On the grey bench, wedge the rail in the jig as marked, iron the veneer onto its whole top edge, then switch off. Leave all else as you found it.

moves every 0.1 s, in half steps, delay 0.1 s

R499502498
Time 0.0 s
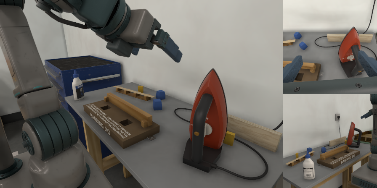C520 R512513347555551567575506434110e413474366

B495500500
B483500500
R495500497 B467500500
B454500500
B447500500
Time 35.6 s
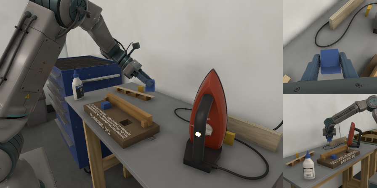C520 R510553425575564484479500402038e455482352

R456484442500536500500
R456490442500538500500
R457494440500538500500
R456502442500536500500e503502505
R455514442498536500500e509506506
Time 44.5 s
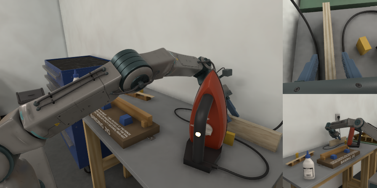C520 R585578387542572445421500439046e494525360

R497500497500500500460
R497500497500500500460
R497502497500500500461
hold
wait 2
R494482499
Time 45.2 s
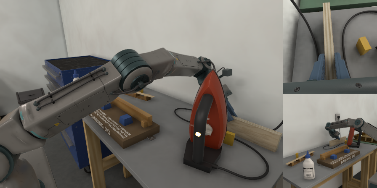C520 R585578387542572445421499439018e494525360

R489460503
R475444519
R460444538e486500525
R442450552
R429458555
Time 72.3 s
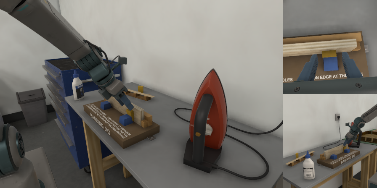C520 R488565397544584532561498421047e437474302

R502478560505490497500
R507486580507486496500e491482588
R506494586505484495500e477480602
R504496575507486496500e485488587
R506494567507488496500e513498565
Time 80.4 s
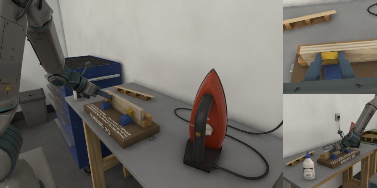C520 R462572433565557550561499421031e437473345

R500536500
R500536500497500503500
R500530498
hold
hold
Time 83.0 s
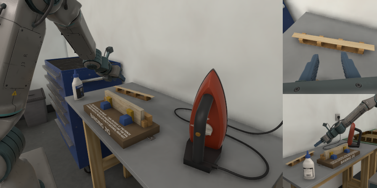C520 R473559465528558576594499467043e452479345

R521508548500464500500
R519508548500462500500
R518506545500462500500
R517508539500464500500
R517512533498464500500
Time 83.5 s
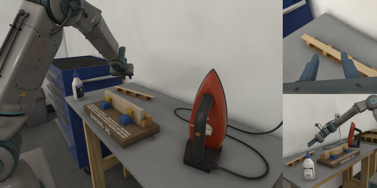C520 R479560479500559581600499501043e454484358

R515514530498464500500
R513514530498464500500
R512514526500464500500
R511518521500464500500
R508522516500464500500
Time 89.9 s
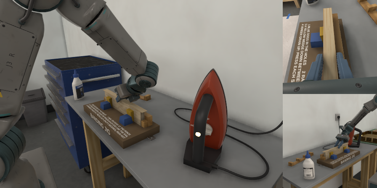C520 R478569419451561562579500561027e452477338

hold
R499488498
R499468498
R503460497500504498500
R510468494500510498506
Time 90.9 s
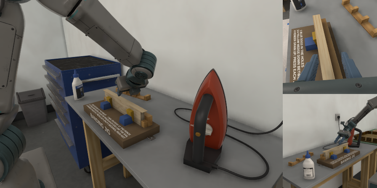C520 R485561416469562572591497541050e440472333

R536494480501538494500
R536494478501538494500
R537494476501538494503
R537494474501538496500
R536492472501538496500
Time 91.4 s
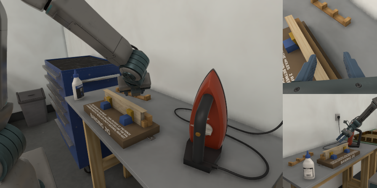C520 R495559411499563578599492508052e431470331

R536492470503536497500
R535492467503538497500
R535492465502538499500
R531492464502538499500
R534492463502538499500
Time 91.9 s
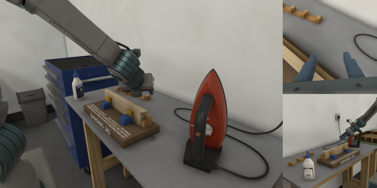C520 R505557403527561575596491473052e422469329

R532492461504538499500
R530492460504536501500
R529492458504536501500
R529492458504538501500
R527492455506538501500
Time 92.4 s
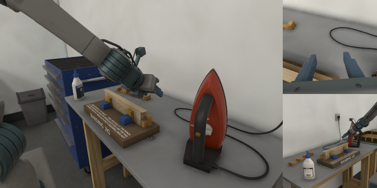C520 R514554393551559563581492442052e416468328

R523494454505536503500
R522494452505536503500
R522494452505538503500
R520494451505538503500
R519494449507536506500
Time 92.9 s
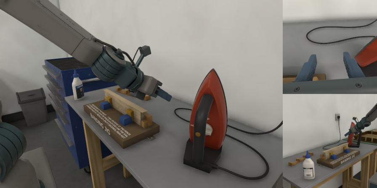C520 R521553381568558545557498418052e412468327

R517494448507536506500
R515494446507536506500
R511494447506536508500
R509494447506536508500
R507494446506536508500
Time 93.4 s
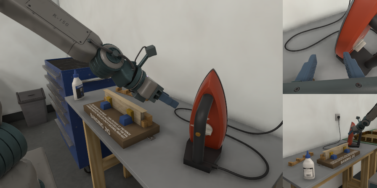C520 R526552368576560525526506404052e409469332

R505496446506536510500
R501498447508536510500
R499500446508536510500
R499500446507534512500
R496500448507534512500e515504524
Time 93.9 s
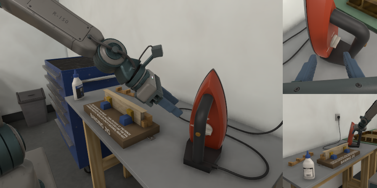C520 R528552355575566503493513401052e407470340

R496502450507534512500e516504527
R497504454506532510500
R504512460506526510500
R511520470505516505500
R517526480501508502500
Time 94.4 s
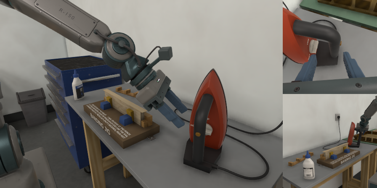C520 R530555344567574488465517408052e413470344

R515522487
R506510493
hold
R492498500502500500500
hold
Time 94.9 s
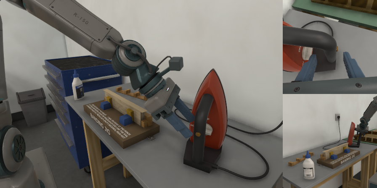C520 R534559342566574487463517409052e418470343

R493498496500500500500
hold
hold
R490496498
hold
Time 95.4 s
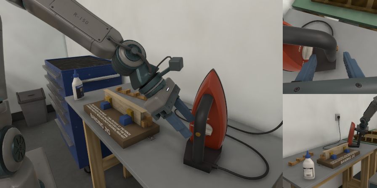C520 R534559342566574487463517409052e418470343

hold
hold
R503508495
R514520493
R525530490
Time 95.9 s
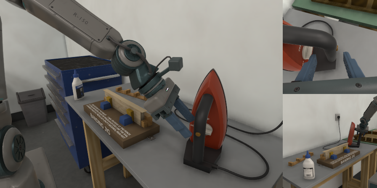C520 R535560342566574487463517409052e421471344

R527534490
R523534489498502500500
R518528492
R509516496500500498500
hold
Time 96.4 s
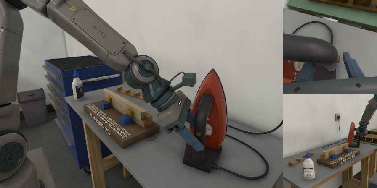C520 R542569340566574486462516409052e431473350

hold
R496498501500500500460
R496500499500500500460
R496500499500500500462
hold
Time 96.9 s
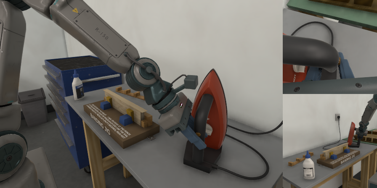C520 R542569340566574486462517409029e431473350

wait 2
R496486499
R496472499
R498460501
R496462499
R496470501
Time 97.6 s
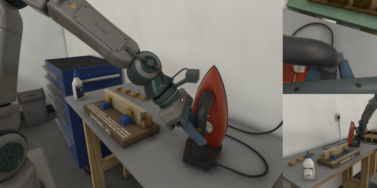C520 R542564340565575485462514409029e428472346

hold
hold
hold
hold
R494494501505500495500
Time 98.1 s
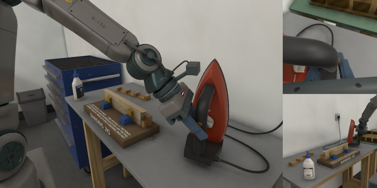C520 R542562340565575485462514409029e427471345

R496496501
R496496501505500495500
hold
hold
R494472501
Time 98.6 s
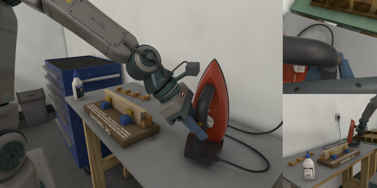C520 R542562340566574485462515409029e427472346

R493448502
R494436509499496496500
R496442517491492496500e491498496
R500454533481490493500e498504526
R500464541475488494500e500510549
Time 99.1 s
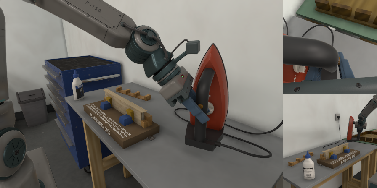C520 R543549344567572481466507406029e422470342

R499468545470484495500e500516560
R499468547470482495500e498516559
R493470546470482495500e495516556
R488472549470484495500e493518554
R484474548470484495500e490518551
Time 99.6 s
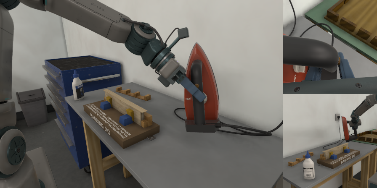C520 R543542356572563470481477405029e419473355

R482476547470484495500e486518548
R478478546470482495500e485518546
R474478547470482495500e482518541
R470480546470484497500
R468480546470484497500
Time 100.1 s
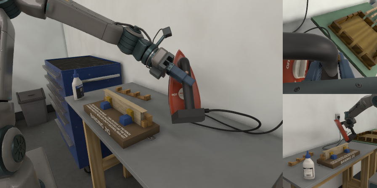C520 R538537369579550464494448415029e411477364

R466480545468484496500
R462480544468484496500
R460482544470484497500
R459482541470484497500
R457482541467484498500
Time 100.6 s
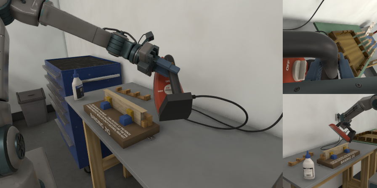C520 R529532382585536462504424435029e401480370

R455482541467484498500
R454484538468484496500
R450486537468484496500
R446488534467484498500
R445488530467484498500
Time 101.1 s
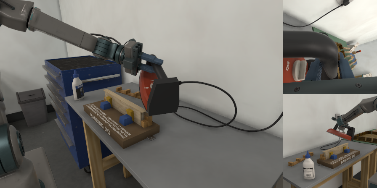C520 R517529392591523466510407464029e390483370

R442490525468484496500
R439492524468484496500e472504489
R438494520466486498500e475502484
R440498518467486498500e472504487
R447506514474486498500e474510496
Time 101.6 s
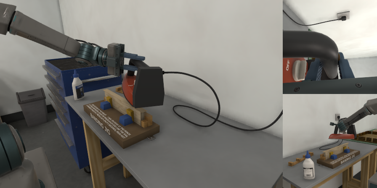C520 R501528399596512474511401495029e380483364

R458516510480490497500e480512507
R476530505486494499500e488518526
R489538502e495522538
R497526497e501516531
Re505508520
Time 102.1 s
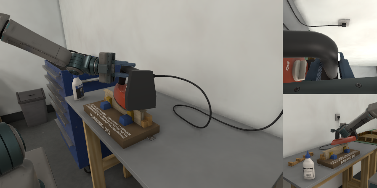C520 R496535401597508479510401506029e375487367

hold
hold
R496496499496500499500
R497496497496500501500
R497496497498496500500
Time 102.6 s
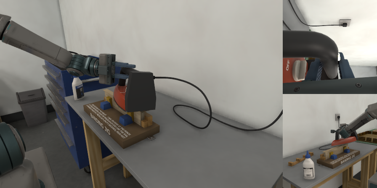C520 R496535401597508478510401507029e375487367

R498496500501490494500
R498496500503486488500
R498496501505480487500
R498494500507478487500
R497494497506484491500
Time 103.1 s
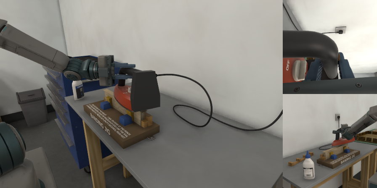C520 R496534401600501493501400502029e369490367

R497496497503490495500e494514515
hold
R497498497
R498498500499500498500
hold
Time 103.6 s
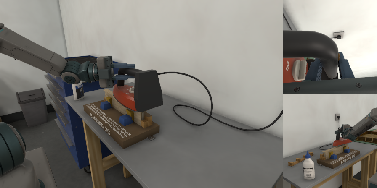C520 R496534401600499498499400500029e367492368

R497496497
hold
R497500497
R499510498500500498500
R499518496
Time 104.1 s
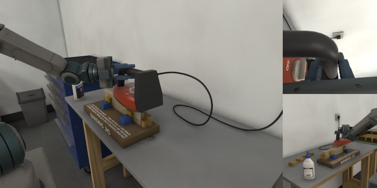C520 R496535401600498498498400500029e367492369

R499518496
R497516497500500498500
R497514497
R496514499
hold
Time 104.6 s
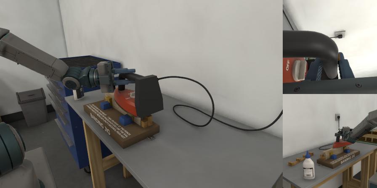C520 R496539401600497497497400498029e367495372

R498514500
hold
hold
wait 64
R496494499
R493478502498500500500
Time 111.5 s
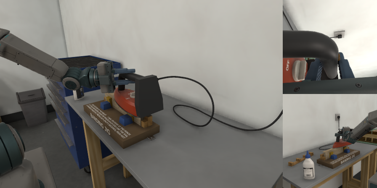C520 R496539401600497497497400498029e367494371

R482472516
R467478535
R452488560
R442494578
R434498587
